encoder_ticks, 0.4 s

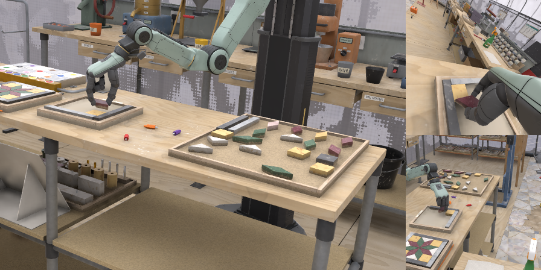R joints 9 30 84 -11 -78 17, 758 -133 64, 2 -1 -100, 89 -46 2, 16, tips 20 32 148, 20 81 150, 8 54 75, -14 51 67. Torso joints 664. Base. Camera 1836 1289 535, -71 -63 -31, -68 73 8
2155,2390,3006,1923,1164,2236,16,20,32,148,20,81,150,8,54,75,-14,51,67,664,0,0,2048

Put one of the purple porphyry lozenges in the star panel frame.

2164,2391,2998,1920,1174,2238,1,22,52,143,24,62,145,8,54,75,-14,51,67,664,0,0,2048
